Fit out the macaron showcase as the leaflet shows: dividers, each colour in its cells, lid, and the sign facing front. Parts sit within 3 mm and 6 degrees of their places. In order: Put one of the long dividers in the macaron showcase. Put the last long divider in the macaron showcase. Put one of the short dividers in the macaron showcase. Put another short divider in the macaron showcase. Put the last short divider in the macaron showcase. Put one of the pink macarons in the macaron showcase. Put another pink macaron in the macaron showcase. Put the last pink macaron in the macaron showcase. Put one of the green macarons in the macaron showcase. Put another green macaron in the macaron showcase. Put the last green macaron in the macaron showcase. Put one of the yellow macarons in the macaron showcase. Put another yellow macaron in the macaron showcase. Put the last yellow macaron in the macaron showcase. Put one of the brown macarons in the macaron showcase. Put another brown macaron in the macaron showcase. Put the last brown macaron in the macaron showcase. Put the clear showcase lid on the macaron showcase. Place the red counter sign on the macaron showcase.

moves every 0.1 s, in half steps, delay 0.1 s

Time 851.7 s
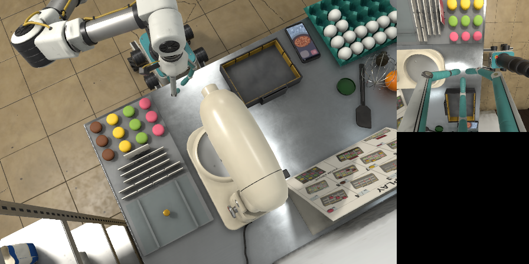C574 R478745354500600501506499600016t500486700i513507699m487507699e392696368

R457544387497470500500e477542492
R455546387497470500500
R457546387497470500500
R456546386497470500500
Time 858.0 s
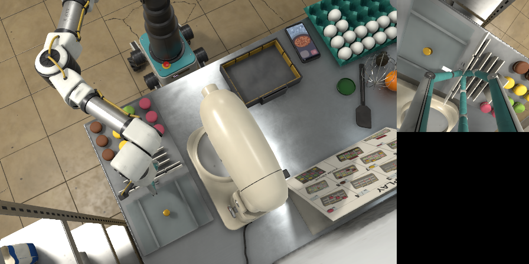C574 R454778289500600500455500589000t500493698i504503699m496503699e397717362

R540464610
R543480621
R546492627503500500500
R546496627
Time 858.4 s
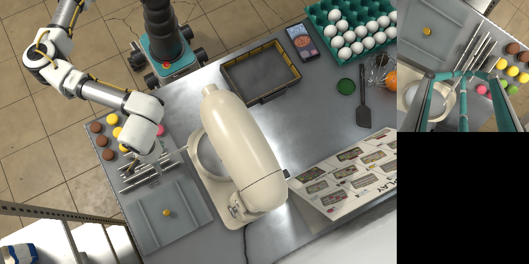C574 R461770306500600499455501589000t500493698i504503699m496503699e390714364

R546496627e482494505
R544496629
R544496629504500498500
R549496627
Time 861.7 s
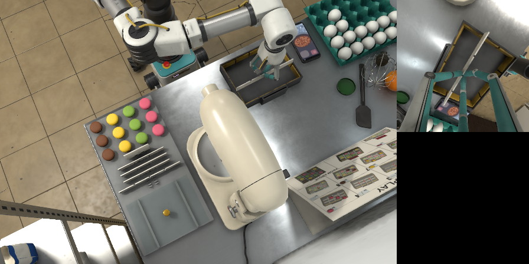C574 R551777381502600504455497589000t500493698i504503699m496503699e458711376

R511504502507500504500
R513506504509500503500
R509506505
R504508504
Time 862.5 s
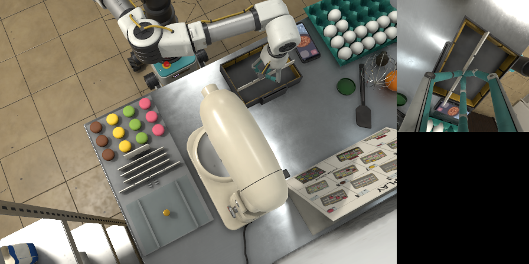C574 R552779381500600509455492589000t500493698i504503699m496503699e461713377

R503508503497500506500
R504508504
R502506507497500503500
R499502507
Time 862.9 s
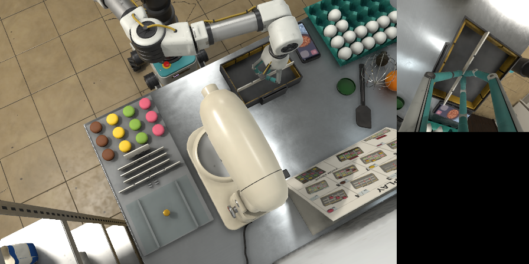C574 R553781381497600508455492589000t500493698i504503699m496503699e462714378

R497500509
R497500509
R497500509
R497498509
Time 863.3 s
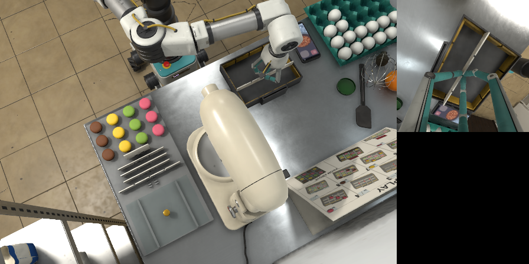C574 R552781381497600507455492589000t500493698i504503699m496503699e462714378

R497500509
hold
R500502503
R501506501
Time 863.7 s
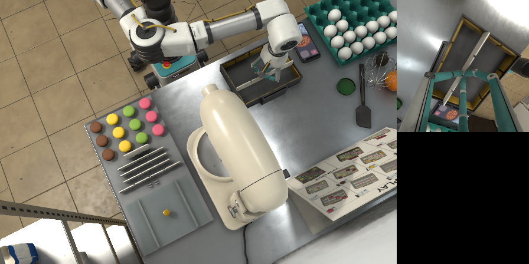C574 R552781382497600507455492589000t500493698i504503699m496503699e462714378

R503510500
R504510498
R501510499
R500510500e501502501
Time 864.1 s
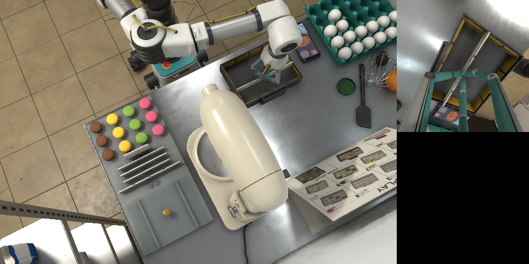C574 R552783381497600507455492589000t500493698i504503699m496503699e462715378

R500512500
R500510503
R502512504
R500510503
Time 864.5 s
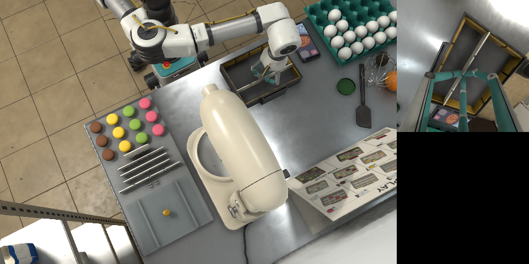C574 R552785381497600507455492589000t500493698i504503699m496503699e462716378

R500510503
R500508503
hold
hold
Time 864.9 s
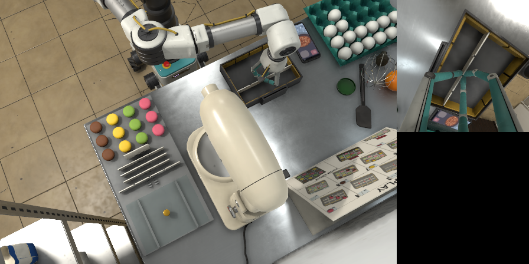C574 R552787381497600507455492589000t500493698i504503699m496503699e462717378

hold
hold
R500500503
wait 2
R501502501t500510496i488492494m513492494
Rt500501500i499499500m501499500
Rt500499500i501500500m499500500
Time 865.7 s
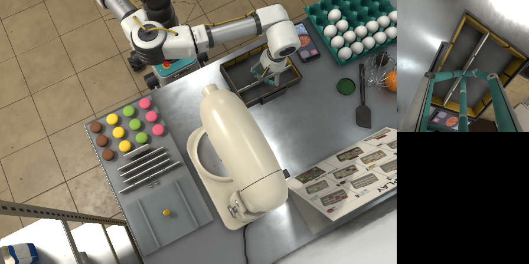C574 R552787381497600507455492589000t500493698i504503699m496503699e462717378

R500500503t500499500i501500500m499500500
Rt500498500i501500500m499500500
Rt500498500i502501500m498501500
Rt500494500i506503500m493503500
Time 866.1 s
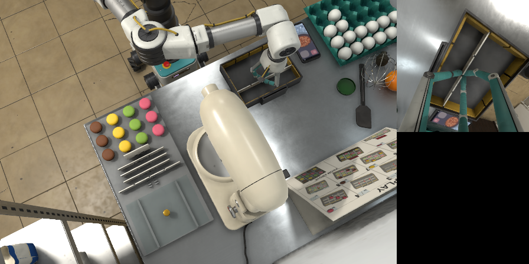C574 R552788381497600507455492589004t500491699i506505699m494505700e462717378

Ri506502500
Rt500498501m496501500
hold
hold
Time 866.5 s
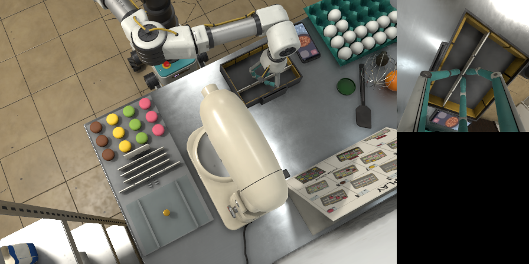C574 R552788381497600507455492589016t500485699i512507699m488507700e462717378

hold
R500490503
R500480503
R500464503
R497452503
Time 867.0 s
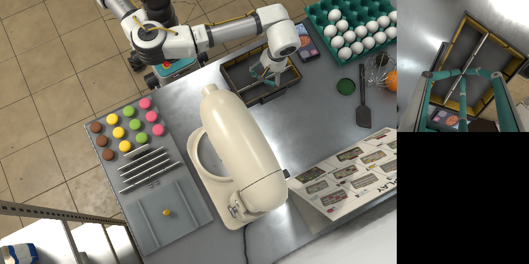C574 R552786381497600507455492589015t500486700i512507699m487507700e462717378

R484436499
R464430491e468462487
R433436481e438464470
R406454475499500499500e411474455
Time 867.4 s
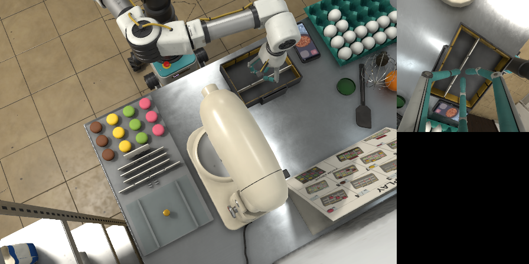C574 R548775380497600507455492589015t500486700i512507699m487507700e460712377

R386474470e388490448
R377488468e382498451
R376496467499500501500e381504458
R376498467e381502466
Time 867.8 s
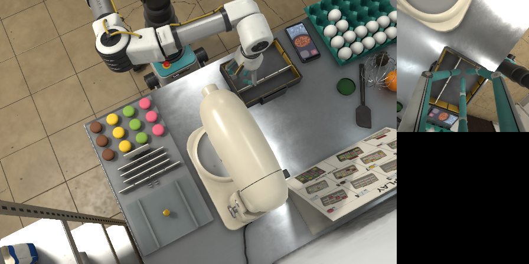C574 R529771374498600506455494589015t500486700i512507699m487507700e441708369

R377498468499500501500e380504473
R377498468e379504481
R377498468499500501500
R377498465
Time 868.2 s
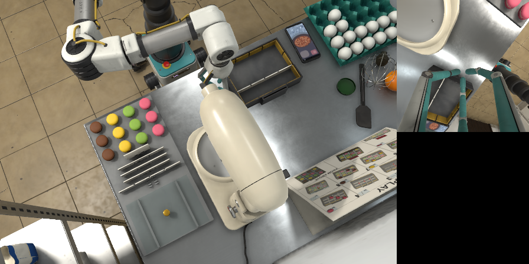C574 R507771367498600505455495589015t500486700i512507699m487507700e419708363

R381498455497500500500
R388498445
R401498427e408514508
R415496413499500501500e425510510
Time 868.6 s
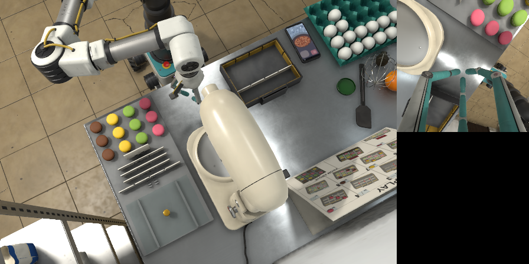C574 R486771358499600504455496589015t500486700i512507699m487507700e398711363

R428496398497500500500e442510509
R436496392e462514506
R442500389e475512504
R445498386496500502500
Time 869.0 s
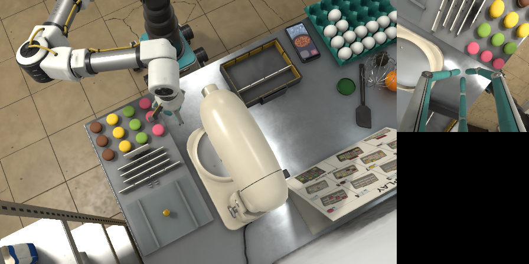C574 R473771340499600503455497589015t500486700i512507699m487507700e387713364

R445498386
R445496386494500500500
R445498386
R445498386e515506495
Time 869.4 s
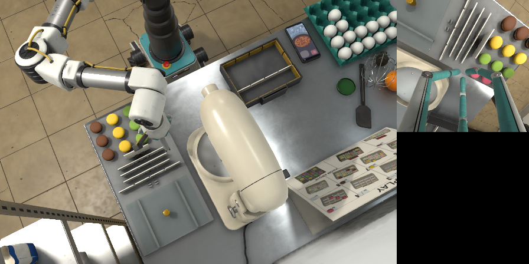C574 R463771319499600502455498589015t500486700i512507699m487507700e385714365

R449502393e524502495
R452508401496498499500e527504492
R462520421e524510492
R471532443
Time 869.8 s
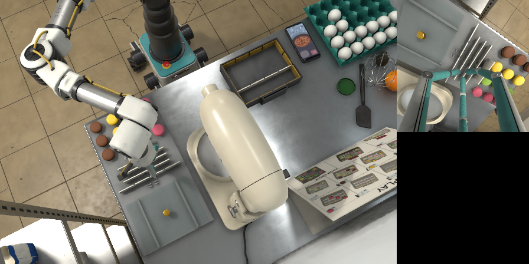C574 R454772300500600501455499589015t500486700i512507699m487507700e389715364

R483538468
R492538488
R499534499
R500528503
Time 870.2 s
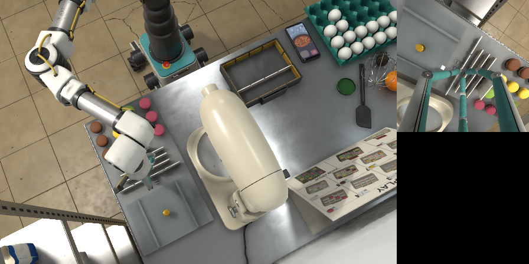C574 R451779294500600501454500589015t500486700i512507699m487507700e390718363

R502520504
R502514504
hold
hold
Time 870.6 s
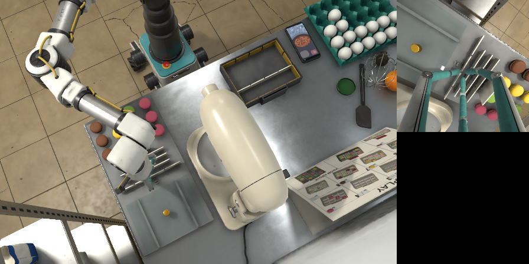C574 R451783294500600500454500589015t500486700i512507699m487507700e390720363

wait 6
R503498506
R506500505
R506506505
R503512506
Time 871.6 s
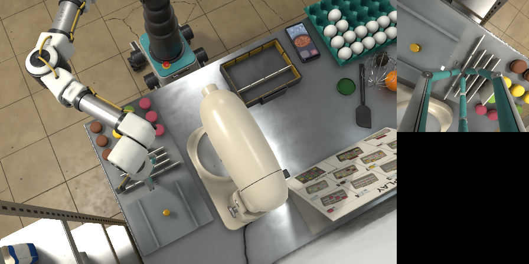C574 R451784294500600500454500589015t500486700i512507699m487507700e389720363

R502518504
R500520503
R502518504
R502512504
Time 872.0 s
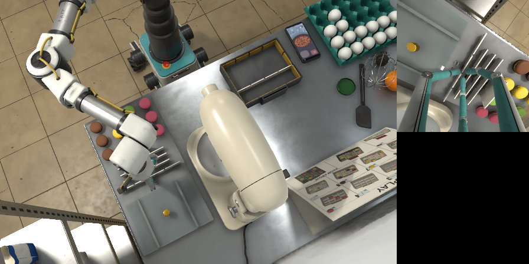C574 R451787294500600500454500589015t500486700i512507699m487507700e389722363

R502506504
R500500503
hold
hold
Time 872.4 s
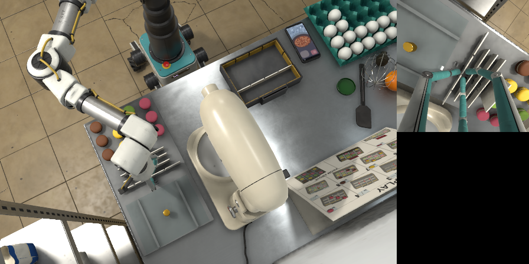C574 R452789294500600500454500589015t500486700i512507699m487507700e389723363

Rt500503500i498499500m503499500
Rt500505500i496498500m505497500
Rt500505500i496498500
Rt500505500i496497500m505497500
Rt500502500i496497500m505497500
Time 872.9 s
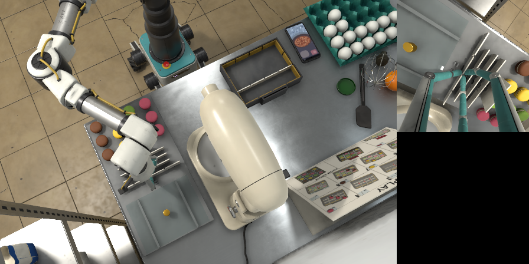C574 R452789294500600500454500589006t500491700i508505699m492505700e389723363

Rt500500499i496497500m500499500
Rt500500499i495497499
Rt500506498i496497498m506496497
Rt500514496i488492494m516491493
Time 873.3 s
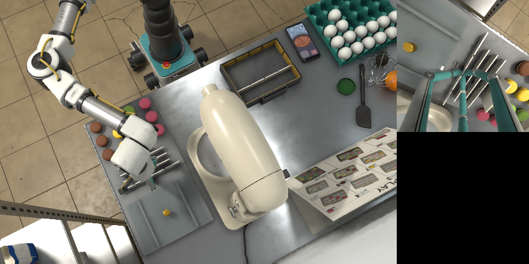C574 R451789294500600500454500589003t500490700i505503700m493504700e389723363

Rt500520493i479487489m524486489
Rt500520492i476486487m524485488
hold
Ri478486488
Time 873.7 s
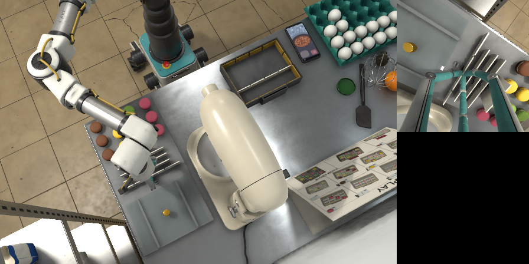C574 R452789294500600500454500589000t500493699i504503699m496503699e389723363

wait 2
R502490504
R502482504
R502466504
R500452506e508478500
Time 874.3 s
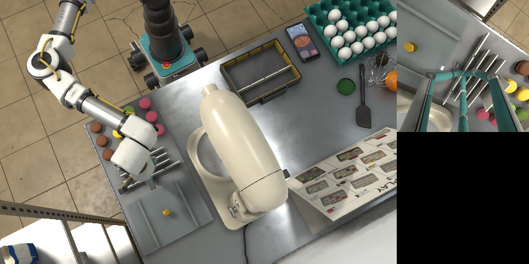C574 R452788294500600500454500589000t500493699i504503699m496503699e389722363

R500434506e510470501
R505422513e509466503
R519426542e496472504
R535442576e483478506
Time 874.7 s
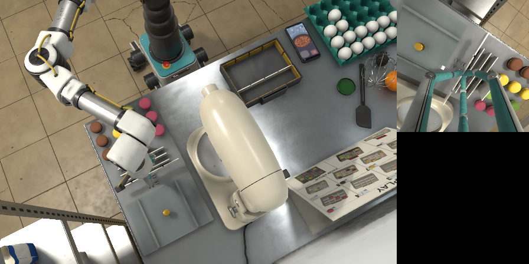C574 R452778295500600500454500589000t500493699i504503699m496503699e390717363

R546462603
R553478617
R553492620503502500500
R554496621
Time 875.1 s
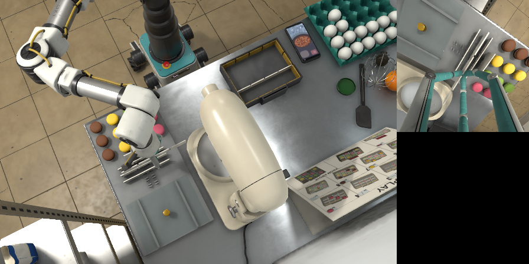C574 R459770310500600499454501589000t500493699i504503699m496503699e386714364

R556496622e496496502
R556496622503500500500e501490501
R554496621
R555496620
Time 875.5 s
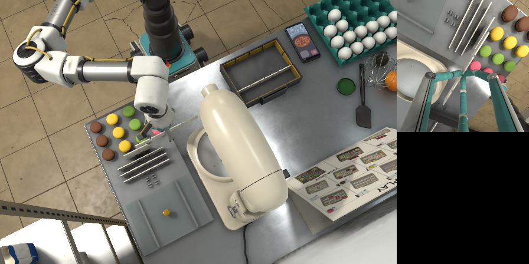C574 R468770331500600500455500589000t500493699i504503699m496503699e384713365

R560496618
R569496613504500498500
R582496603e560490491
R594496590e579484491
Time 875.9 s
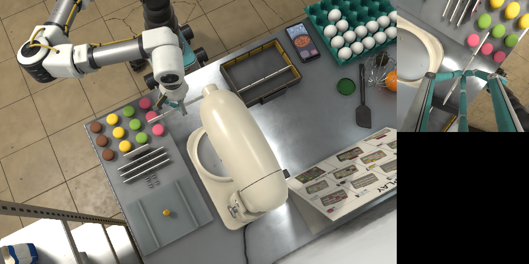C574 R479770351500600501455500589000t500493699i504503699m496503699e389712364

R605496578e593482494
R610496572e602488496
R613496569501500499500e608488502
R613496566
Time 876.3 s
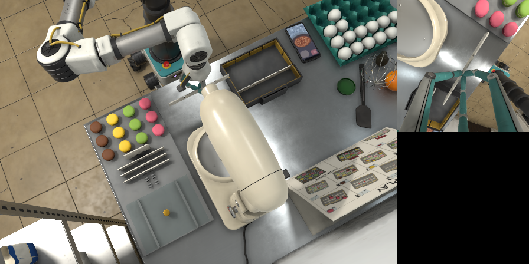C574 R496769366500600502455499589000t500493699i504503699m496503699e406708363

R614494565501500499500
R614494565
R614496565501498499500e608494524
R614498565e606496530
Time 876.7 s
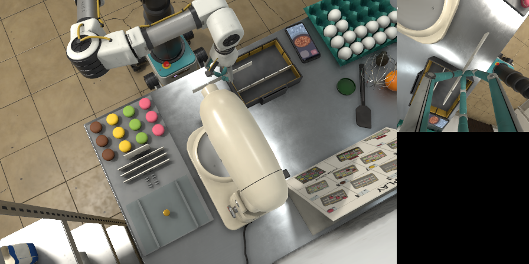C574 R517769377500600503455498589000t500493699i504503699m496503699e426707365

R609498562e602498534
R600498560e596500537
R587504550e582504535
R571508541e565508530
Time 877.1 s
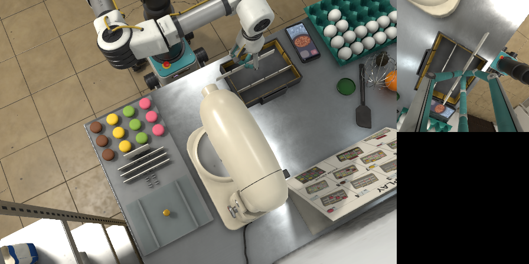C574 R536769388500600504454497589000t500493699i504503699m496503699e445706371

R549516529e542512520
R530524520e523512510
R513528512501500499500
R505528507
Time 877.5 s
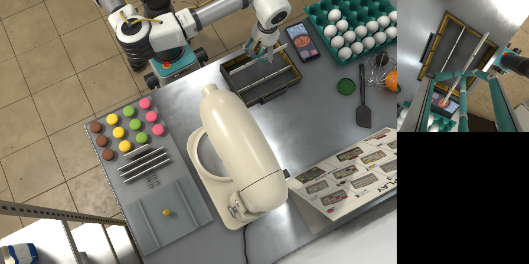C574 R546772393501600503454497589000t500493699i504503699m496503699e455707376

R500520503
R500514503
hold
hold
